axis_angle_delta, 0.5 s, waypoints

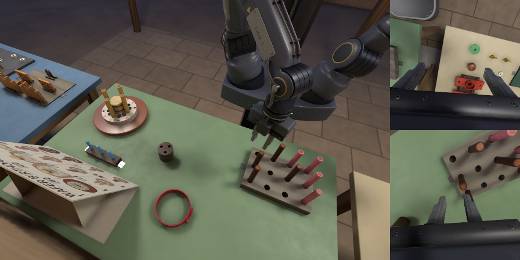R 421 -59 180, 0 0 -100, 47 88 0, 32. L 331 439 265, 0 0 -100, 0 100 0, 110. Base. Camera 813 -168 659, -61 -16 -78, -28 96 3

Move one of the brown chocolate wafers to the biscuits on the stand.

right position: 0.2 2.4 -6.8; rotation: 0.05 0.22 0.97 0.7
left position: 0.0 0.0 0.0
base: 0.0 0.0 0.0
